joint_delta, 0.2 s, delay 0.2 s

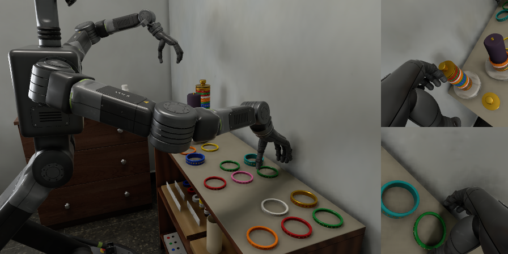R joints 75 41 -78 67 -113 49 -162, 656 -275 45, 0 0 -100, 98 21 0, 89, tips 15 -5 124, 21 98 125, 4 98 125, -13 99 121, -28 98 106. L joints 145 65 -124 96 113 -65 -4, 485 331 332, 0 0 -100, -86 51 0, 67, tips 15 -6 124, 21 -88 125, 4 -88 125, -13 -88 121, -27 -90 108. Torso joints 269. Base. Camera 119 -982 475, 32 89 -34, 94 -34 -1

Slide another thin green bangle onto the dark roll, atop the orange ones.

R479494496485494474497482t500510500i500490500m500489500r500489500l500490503 L500500500500500500500501t500500500i500500500m500500500r500500500l500500500 B500500500
